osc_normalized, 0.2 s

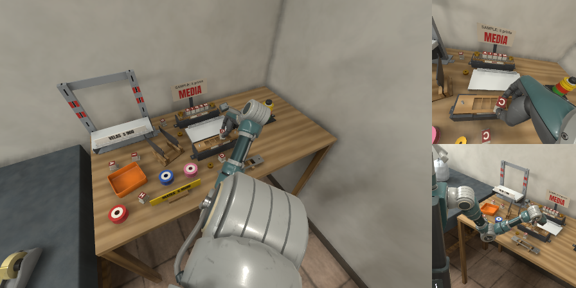R 226 -630 916, 36 16 -92, 39 -92 -1, 10, tips 16 29 124, 16 62 125, 7 45 63, -11 43 56, -22 42 51. Base. Head -72 47. Camera 76 -81 1446, 22 -65 -73, -95 -32 0

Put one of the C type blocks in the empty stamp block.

[0.064, 0.021, 0.003, -0.001, -0.005, 0.228, 1.00, 0.000, 0.000, 0.000, 0.000, 0.000, 0.000, 0.000, 0.000, 0.000, 0.000, 0.000, 0.000, 0.000, 0.000, 0.000, 0.000, 0.000, 0.000, 0.000, 0.000]
